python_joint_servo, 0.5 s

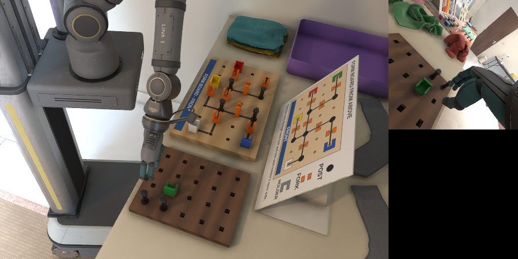R joints -13 43 -56 135 -5 9 82, 244 -286 860, 1 0 -100, -33 -94 0, 26, tips 12 20 104, 17 59 105, 4 59 105. Torso joints 579. Base. Camera 304 -762 1573, 4 65 -76, 100 0 6
arm.servo_j([-0.223, 0.743, -0.986, 2.351, -0.092, 0.158, 1.435])
arm.gripper.move(0.026)
arm.move_thumb(0.012, 0.020, 0.104)
arm.move_index(0.017, 0.059, 0.105)
arm.move_middle(0.004, 0.059, 0.105)
torso.move(0.579)
base.move(0.000, 0.000, 0.000)

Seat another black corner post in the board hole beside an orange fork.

arm.servo_j([0.017, 0.790, -0.903, 2.270, -0.123, 0.074, 1.358])
arm.move_index(0.017, 0.058, 0.105)
